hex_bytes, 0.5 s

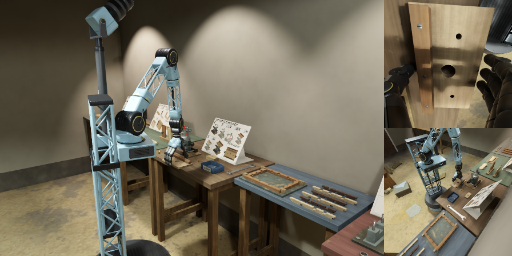R -116 697 1921, 0 100 0, -81 0 -59, 131, tips 0 -79 176, 30 76 178, 0 75 178, -30 74 178. Base. Camera 1564, 0 23 97, 100 1 0

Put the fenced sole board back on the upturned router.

80480B82480080080041880089B80E80079C80480079E8028007A4804800800800
